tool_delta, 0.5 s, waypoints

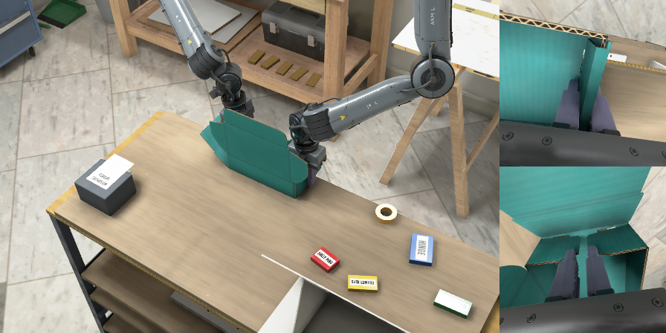R -93 1297 1359, 13 98 -14, 57 4 82, 15. L 86 1343 1239, 4 100 -3, 82 -5 -56, 14. Base. Camera 1380, -4 72 69, 100 6 0

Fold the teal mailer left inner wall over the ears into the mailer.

R503503507499501500502 L501501504498500500511 B500500500
